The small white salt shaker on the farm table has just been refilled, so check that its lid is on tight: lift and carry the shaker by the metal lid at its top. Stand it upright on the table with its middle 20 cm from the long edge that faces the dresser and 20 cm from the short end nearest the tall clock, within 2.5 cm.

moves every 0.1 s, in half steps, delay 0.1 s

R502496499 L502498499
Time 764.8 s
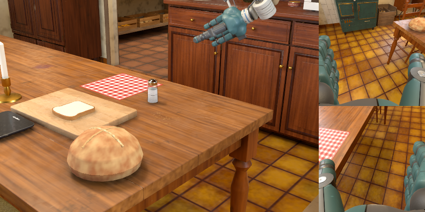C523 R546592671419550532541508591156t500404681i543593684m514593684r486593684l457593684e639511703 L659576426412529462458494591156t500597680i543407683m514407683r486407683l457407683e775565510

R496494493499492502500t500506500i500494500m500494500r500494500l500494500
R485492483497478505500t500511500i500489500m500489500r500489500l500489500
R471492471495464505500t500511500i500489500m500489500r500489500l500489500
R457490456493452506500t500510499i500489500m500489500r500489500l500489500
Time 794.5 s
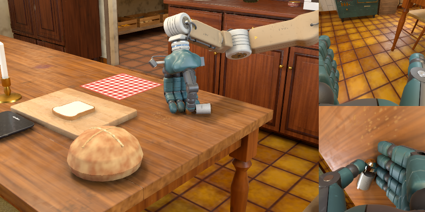C523 R520625556512591460472542586024t500472680i543522683m514522683r486522683l457522683e573591632 L659659426412529462458494591156t500597680i543407683m514407683r486407683l457407683e779647507

R502498499t500501500
Rt500499500i500501500m500501500r500501500l500501500
Rt500498500i500501500m500501500r500501500l500501500
Rt500498500i500502500m500502500r500502500l500502500
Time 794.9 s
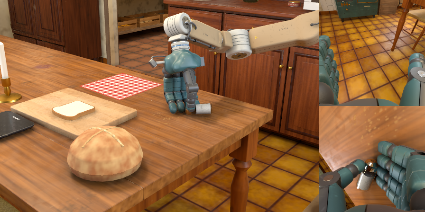C523 R520625556512591460472542587025t500471680i543523683m514523683r486523683l457523683e573591632 L659659426412529462458494591156t500597680i543407683m514407683r486407683l457407683e779647507

Rt500497500i500503500m500503500r500503500l500503500
Rt500494500i500507500m500507500r500508500l500508500
Rt500487499i500513500m500513500r500513500l500513500
Rt500486499i500517500m500517500r500518500l500517500
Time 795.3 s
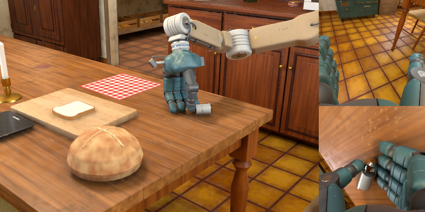C523 R520625555512591460472542587032t500468681i543525683m514525683r486525683l457525683e573591631 L659659426412529462458494591156t500597680i543407683m514407683r486407683l457407683e779647507

R503500503t500489500i500514501m500514501r500514501l500520500
Rr500513501l500521500
Rr500511501l500519500
Ri500505501m500505501r500510501l500518500
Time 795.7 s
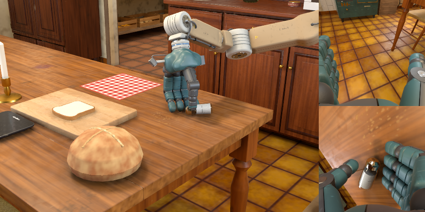C523 R520624555512591460473542587054t500457680i543537682m514537682r486537682l457537682e573591631 L660659426412529462458494591156t500597680i543407683m514407683r486407683l457407683e779647507

Rm500504501r500510501l500518500
Rm500504501r500510501
Rm500504502r500510502l500518501
R500508506m500504502
R500506506r500510502
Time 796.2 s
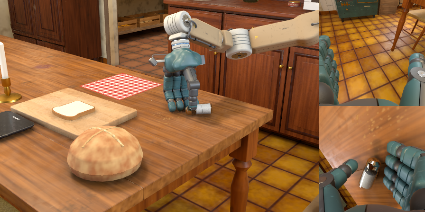C523 R520623555512591460473541587058t500456680i543540683m514540683r486540683l457540683e573591630 L660659426412529462458494591156t500597680i543407683m514407683r486407683l457407683e778647507

R500506506l500517501
R500502506m500503502r500509502
R500496506
R502486506
